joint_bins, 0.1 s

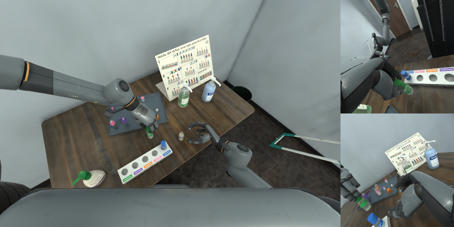R joints -24 44 -31 109 -40 15 133, 389 -98 138, 8 91 -40, 100 -9 0, 55, tips 16 11 123, 27 82 125, 6 82 124, -13 40 67. L joints 92 63 -129 106 -25 36 70, 399 102 171, -2 0 -100, 40 92 -1, 15, tips 17 -31 123, 25 -62 124, 6 -62 124, -14 -43 56. Torso joints 735. Base. Head 0 57. Camera 121 0 727, 54 0 -84, 0 -100 0

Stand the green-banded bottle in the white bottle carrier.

128 128 128 128 128 128 128 146 128 128 128 128 128 128 128 128 128 128 128 128 120 143 131 138 109 132 128 0 128 128 128 128 128 128 128 128 128 128 128 128 128 128 128 128 128 128
